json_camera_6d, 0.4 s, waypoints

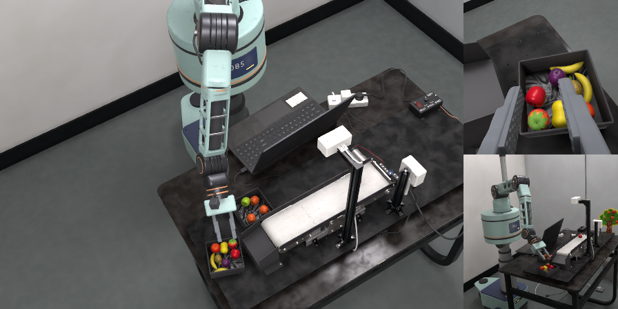R -12 251 1538, 20 98 -5, -98 20 -3, 32. Camera 1460, -10 -59 -80
{"arm": {"position": [-0.012, 0.251, 1.538], "rotation": [0.019, -0.056, -0.998, -0.979, 0.200, -0.030], "gripper": 0.032}}

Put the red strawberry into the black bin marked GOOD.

{"arm": {"position": [-0.013, 0.246, 1.536], "rotation": [0.024, -0.056, -0.998, -0.979, 0.201, -0.034], "gripper": 0.032}}
